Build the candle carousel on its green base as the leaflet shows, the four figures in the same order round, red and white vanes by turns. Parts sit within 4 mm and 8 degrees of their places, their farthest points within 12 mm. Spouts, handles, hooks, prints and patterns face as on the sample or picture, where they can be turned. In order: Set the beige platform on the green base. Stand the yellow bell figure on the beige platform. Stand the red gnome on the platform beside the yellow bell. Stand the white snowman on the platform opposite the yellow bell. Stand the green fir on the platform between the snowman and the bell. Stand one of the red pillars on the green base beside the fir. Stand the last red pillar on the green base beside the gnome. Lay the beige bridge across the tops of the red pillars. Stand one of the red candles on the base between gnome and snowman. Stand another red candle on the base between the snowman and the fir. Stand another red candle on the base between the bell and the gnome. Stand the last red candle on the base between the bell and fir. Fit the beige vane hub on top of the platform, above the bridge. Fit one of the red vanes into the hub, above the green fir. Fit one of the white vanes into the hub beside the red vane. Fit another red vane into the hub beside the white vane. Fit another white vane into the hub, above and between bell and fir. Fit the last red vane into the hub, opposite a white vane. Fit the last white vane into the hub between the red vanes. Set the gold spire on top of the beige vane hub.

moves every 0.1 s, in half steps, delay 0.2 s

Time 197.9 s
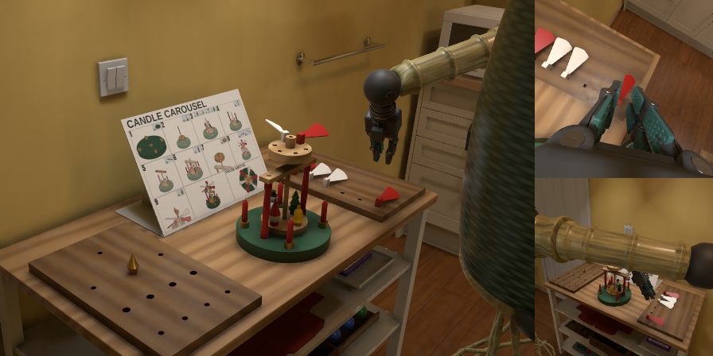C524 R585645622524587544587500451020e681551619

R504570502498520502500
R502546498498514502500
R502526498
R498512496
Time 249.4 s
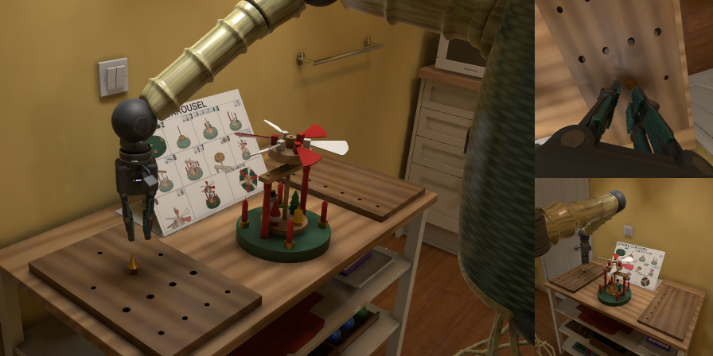C524 R438656527501600497404500472020e526532577

R498512500
hold
hold
hold
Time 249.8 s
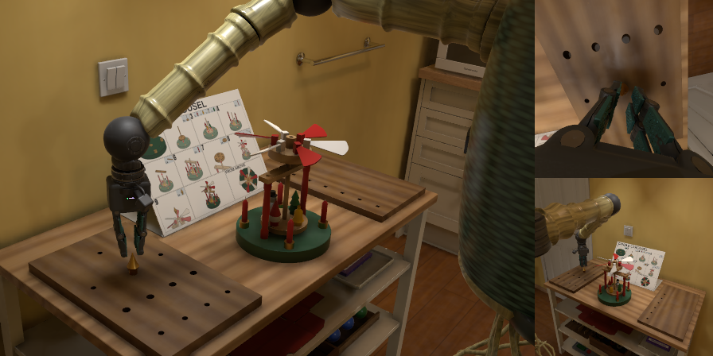C524 R436662525499600501406499466020e522535572

hold
R502514502500498500524
R506532501
R504546500
R500550500500500498500
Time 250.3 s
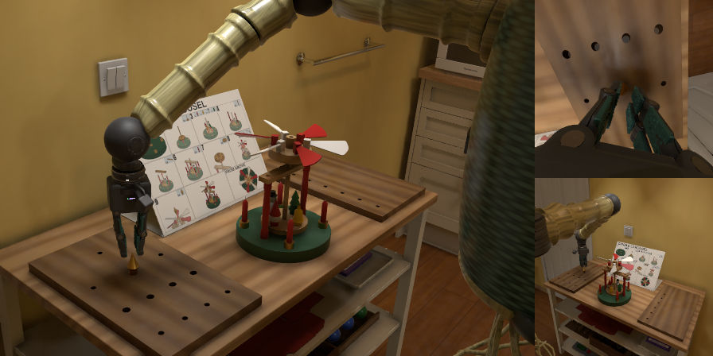C524 R436663525499600501406499465025e522536572

R502542500
R500526500
hold
hold
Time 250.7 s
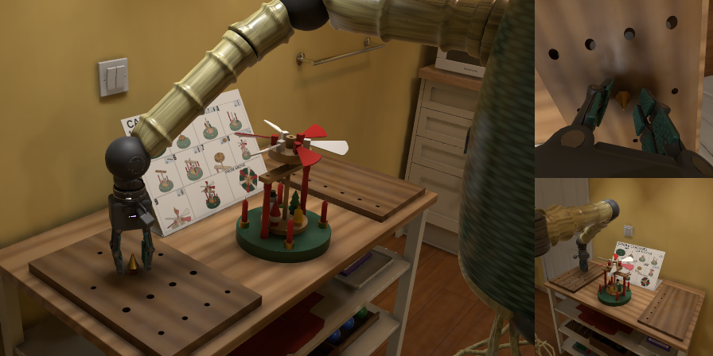C524 R436673525500600500406500465044e520543571

R500498500
hold
R500500500500500500460
R500500500500500500460
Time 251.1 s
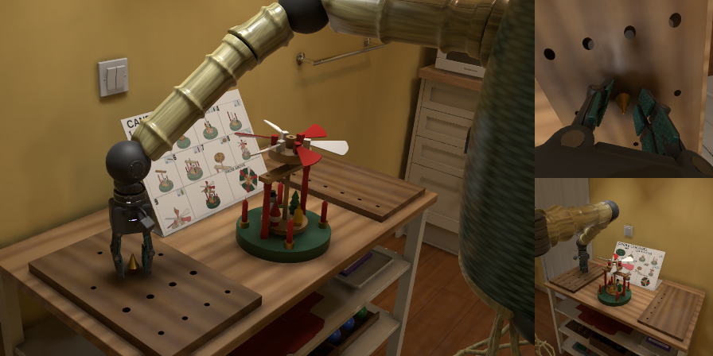C524 R436674525500600501406500465044e520544570

R500500500500500500460
hold
hold
hold
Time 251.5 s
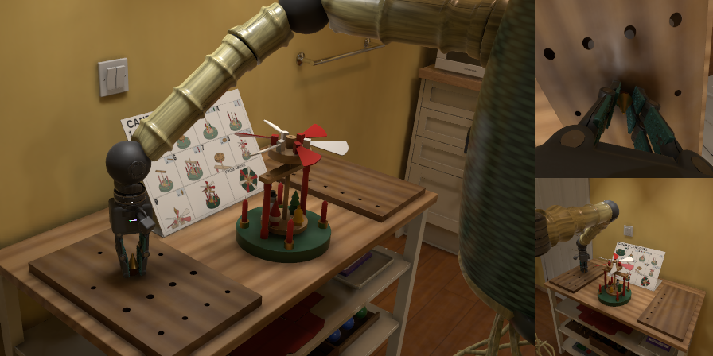C524 R436675525500600501406500465022e520544571

R500486500
R502468500
R502440502
R506420503
R512404515
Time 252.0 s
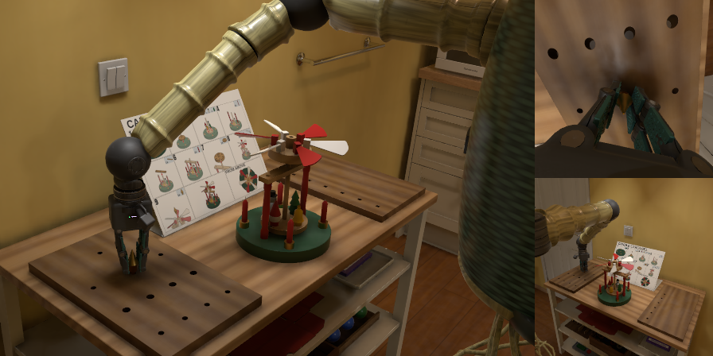C524 R436671525500600501406500465022e521542571

R523404524
R534408539
R543416546
R550428555498500500500
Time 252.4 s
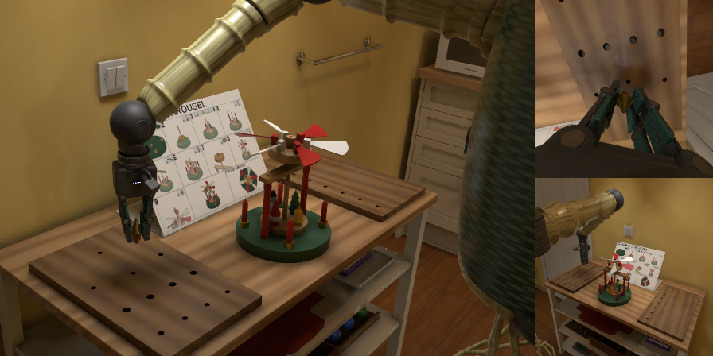C524 R439652528499600501406500465022e526528577

R557438563e571458563
R563446570e577464564
R565452570
R569454569
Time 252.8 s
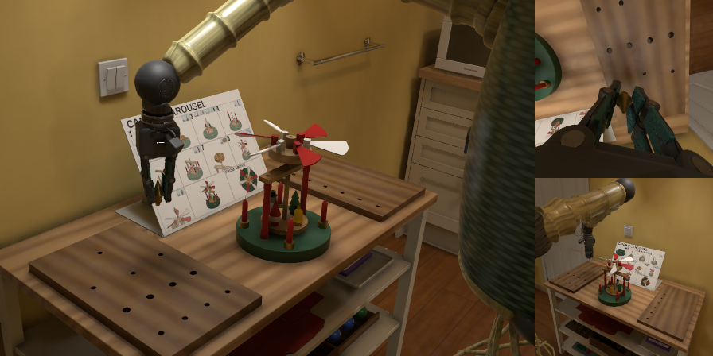C524 R450636540498600500406498465022e540515590

R573454565
R575454561
R578454556
R580454552
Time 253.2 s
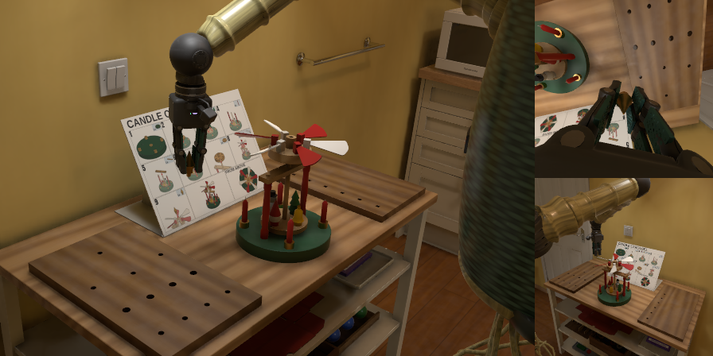C524 R465625555498600500406498465022e558508602

R584454550
R587454543
R588454539e608490537
R590456537
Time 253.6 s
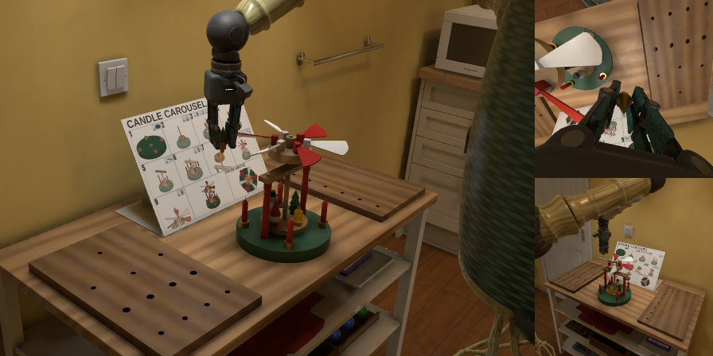C524 R482615566498600500406498465022e579501612

R592460535
R594466533500500498500
R592478531
R573500527
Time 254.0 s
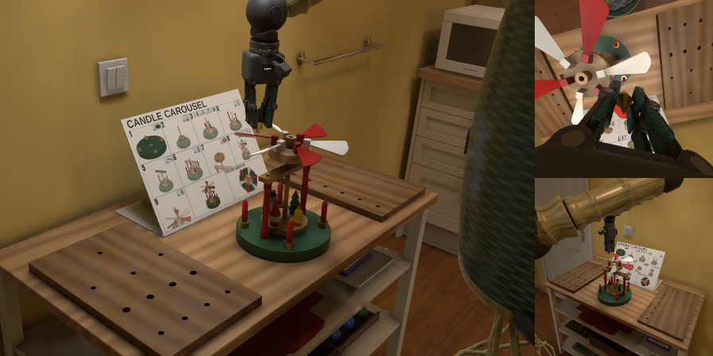C524 R502606574498600500406498465022e603500619

R550524519500500498500
R523530510
R506526503
R502514498
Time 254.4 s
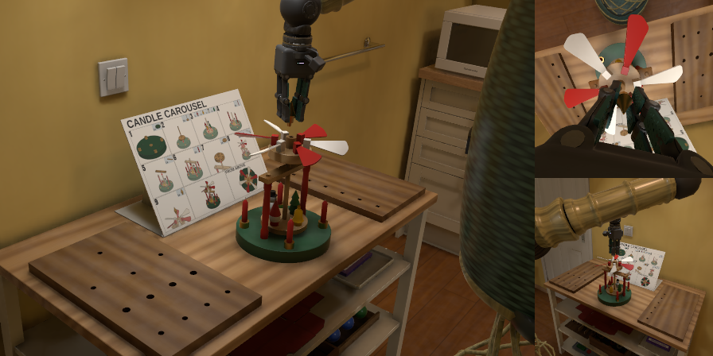C524 R518605580498600499406498465022e622504623

R502506496
R500502498
hold
hold
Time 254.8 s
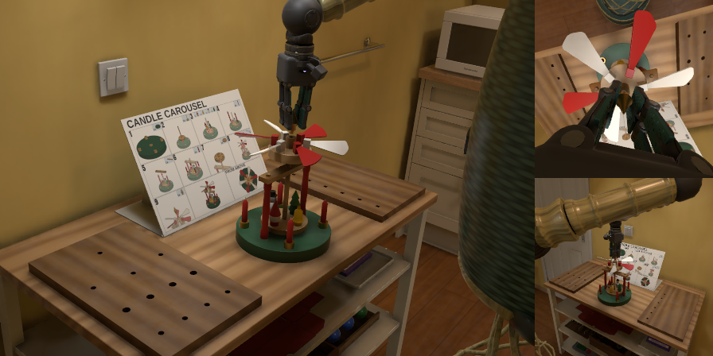C524 R519609580499600499406499465022e622505623

R500500498
R500500496
hold
hold
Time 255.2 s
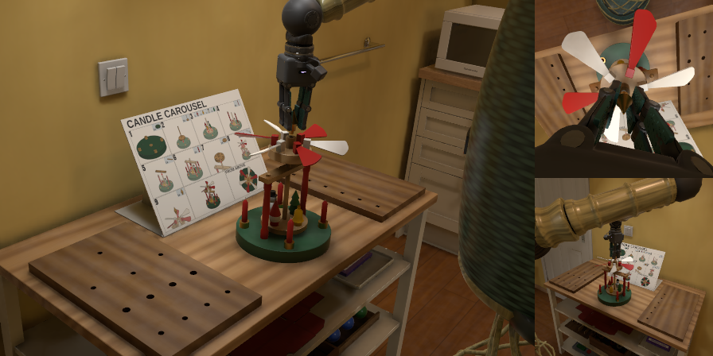C524 R519609580499600499406499465022e622505623

hold
R500502500
R500506502
R500508502
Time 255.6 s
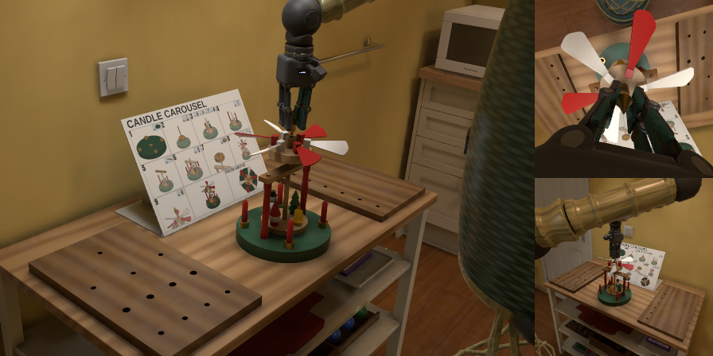C524 R519609580499600499406499465022e621505623

R500510500
R500508498
R500506498
hold
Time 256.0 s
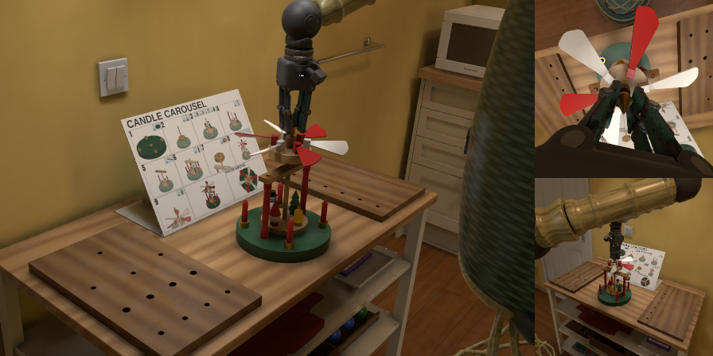C524 R519611581499600499406499465022e621506624

hold
hold
R498508498502500500500
R498514496504500498500
R498518496
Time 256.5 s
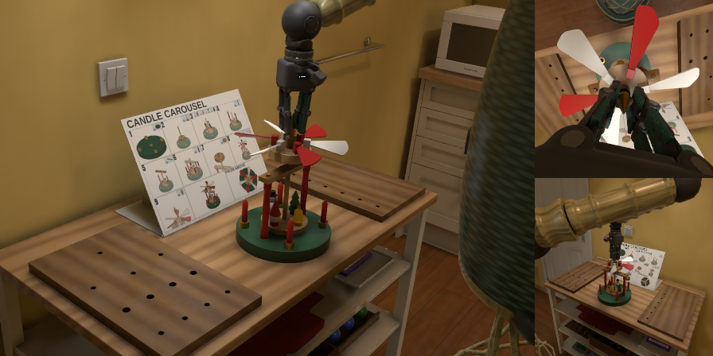C524 R519612581499600499406499465022e621506624

R500518498
R502514500
hold
R502506502500500498500
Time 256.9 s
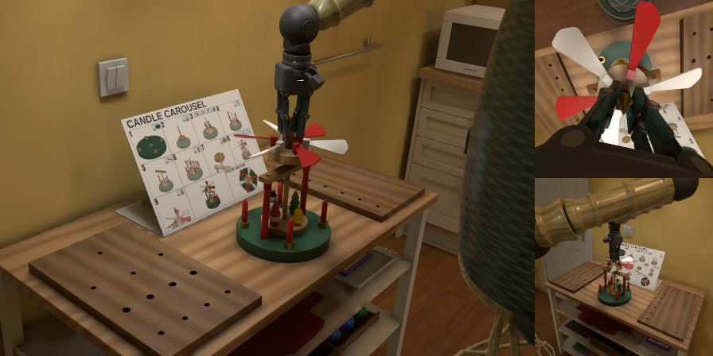C524 R518614580500600501406500465022e618505623

R500500500
hold
hold
hold
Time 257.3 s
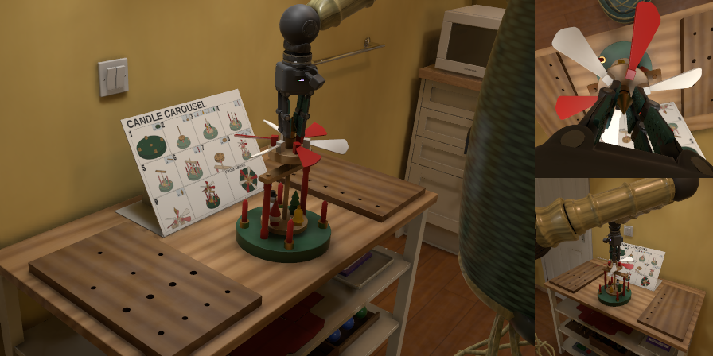C524 R518614580500600501406500465022e618505623

hold
R500500500500500500514
hold
hold
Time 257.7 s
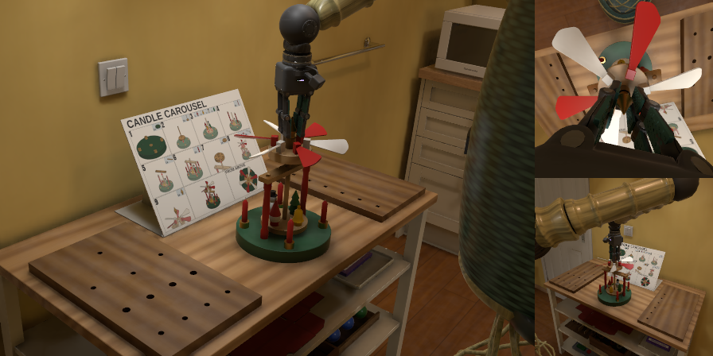C524 R518614580500600501406500465022e618505623

R500498498
hold
hold
hold
R500486498500500500540
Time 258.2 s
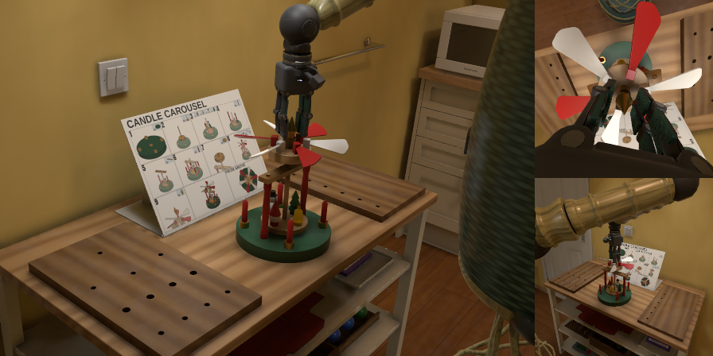C524 R518613580500600501406500465036e618505623

R500468498500500500540e514498501
R500440498500500500540
R504418502500500500540
R517410506500500500540
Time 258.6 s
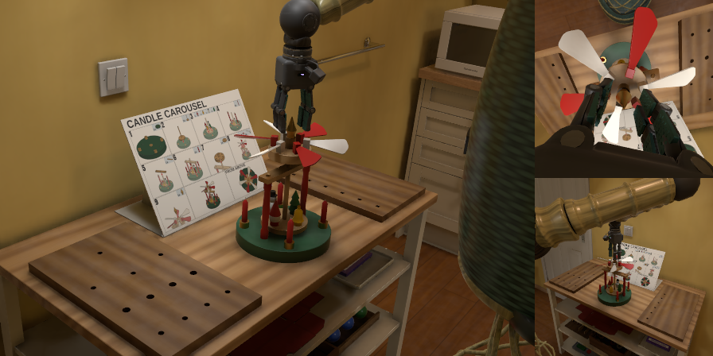C524 R518609580500600501406500465059e619505623

R532416517
R555434531
R573456541
R581474546
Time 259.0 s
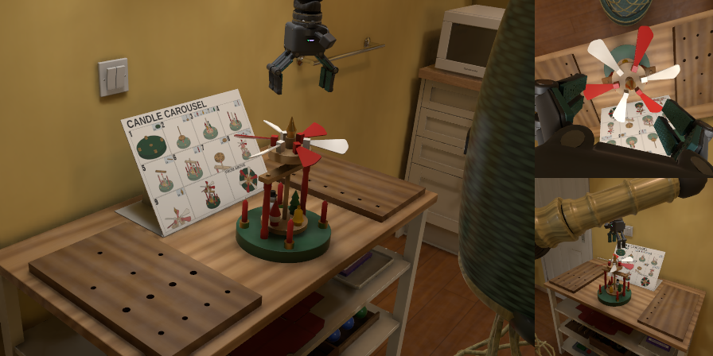C524 R523590583499600501406500465112e630502622

R581484546
R573490541
R558492532
R540494520
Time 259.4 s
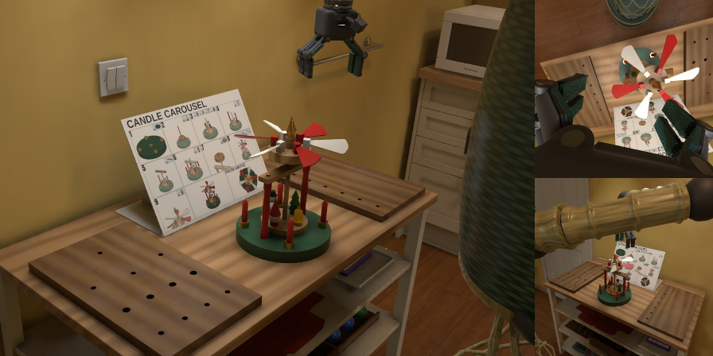C524 R541585593499600500406499465112e654514624

R525498511
R511500505
hold
hold
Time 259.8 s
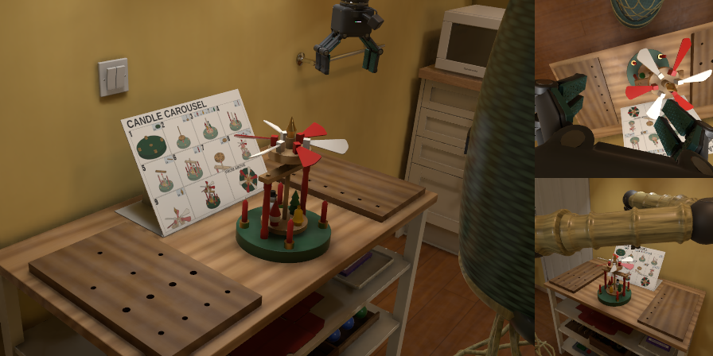C524 R549584597499600500406500465112e666527623

hold
hold
hold
hold
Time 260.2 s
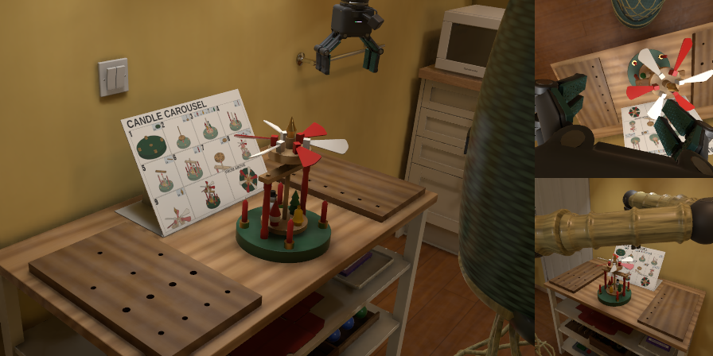C524 R549584597500600501406500465112e666527623

hold
hold
hold
hold
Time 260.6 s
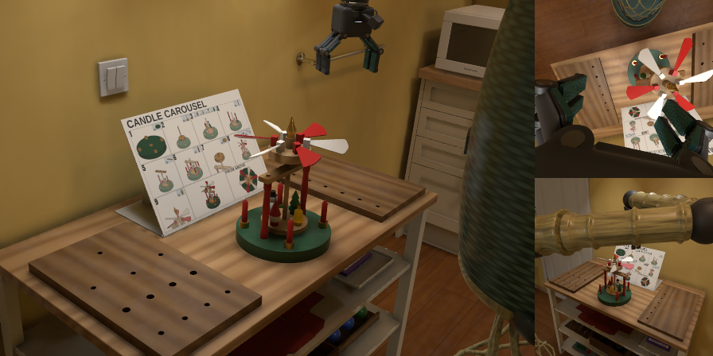C524 R549584597500600501406500465112e666527623

hold
hold
hold
hold
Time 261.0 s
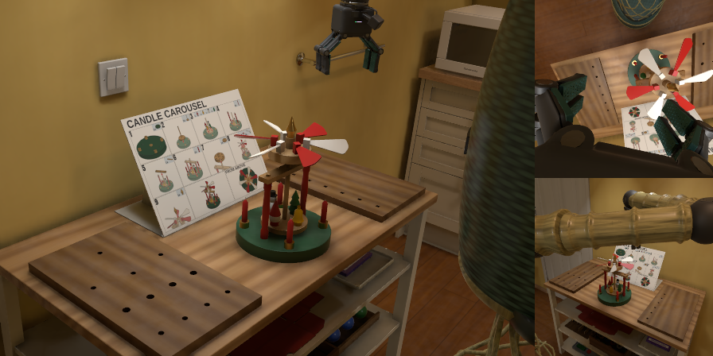C524 R549584597500600501406500465112e666527623

done
